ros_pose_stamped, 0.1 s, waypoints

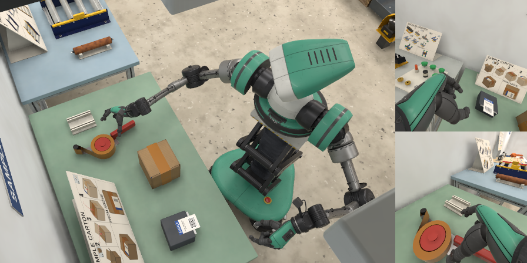R 575 -560 101, 54 -3 -84, -6 -100 0, 96, tips 15 -12 123, 24 105 124, 6 106 126, -10 40 68, -22 39 63. L 569 235 292, 20 -74 -64, -97 -25 -1, 23, tips 15 -21 124, 15 -73 125, 7 -43 74, -9 -41 66, -21 -39 60. Base. Camera 1021 292 1577, -41 -32 -86, -67 74 5
right_pose: {position: {x: 0.5748, y: -0.5605, z: 0.1014}, orientation: {x: 0.959, y: -0.027, z: 0.281, w: 0.007}}
right_gripper: {position: 0.0960}
right_thumb: {thumb_x: 0.0148, thumb_y: -0.0124, thumb_z: 0.1229}
right_index: {index_x: 0.0238, index_y: 0.1054, index_z: 0.1244}
right_middle: {middle_x: 0.0060, middle_y: 0.1057, middle_z: 0.1257}
right_ring: {ring_x: -0.0104, ring_y: 0.0401, ring_z: 0.0676}
right_little: {little_x: -0.0220, little_y: 0.0393, little_z: 0.0630}
left_pose: {position: {x: 0.5695, y: 0.2351, z: 0.2924}, orientation: {x: 0.715, y: -0.555, z: 0.339, w: 0.256}}
left_gripper: {position: 0.0227}
left_thumb: {thumb_x: 0.0145, thumb_y: -0.0206, thumb_z: 0.1240}
left_index: {index_x: 0.0151, index_y: -0.0732, index_z: 0.1255}
left_middle: {middle_x: 0.0065, middle_y: -0.0434, middle_z: 0.0740}
left_ring: {ring_x: -0.0095, ring_y: -0.0406, ring_z: 0.0664}
left_little: {little_x: -0.0209, little_y: -0.0390, little_z: 0.0598}
base: {forward: 0.0000, left: 0.0000, turn_left: 0.000}

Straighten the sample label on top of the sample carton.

right_pose: {position: {x: 0.5776, y: -0.5557, z: 0.1037}, orientation: {x: 0.959, y: -0.026, z: 0.283, w: 0.007}}
right_gripper: {position: 0.0954}
right_thumb: {thumb_x: 0.0148, thumb_y: -0.0072, thumb_z: 0.1240}
right_index: {index_x: 0.0239, index_y: 0.1030, index_z: 0.1250}
right_middle: {middle_x: 0.0060, middle_y: 0.1033, middle_z: 0.1257}
right_ring: {ring_x: -0.0104, ring_y: 0.0400, ring_z: 0.0663}
right_little: {little_x: -0.0213, little_y: 0.0382, little_z: 0.0603}
left_pose: {position: {x: 0.5700, y: 0.2351, z: 0.2927}, orientation: {x: 0.716, y: -0.554, z: 0.339, w: 0.257}}
left_gripper: {position: 0.0234}
left_thumb: {thumb_x: 0.0147, thumb_y: -0.0206, thumb_z: 0.1240}
left_index: {index_x: 0.0151, index_y: -0.0732, index_z: 0.1254}
left_middle: {middle_x: 0.0065, middle_y: -0.0434, middle_z: 0.0737}
left_ring: {ring_x: -0.0095, ring_y: -0.0406, ring_z: 0.0665}
left_little: {little_x: -0.0215, little_y: -0.0391, little_z: 0.0590}
base: {forward: 0.0000, left: -0.0001, turn_left: -0.001}
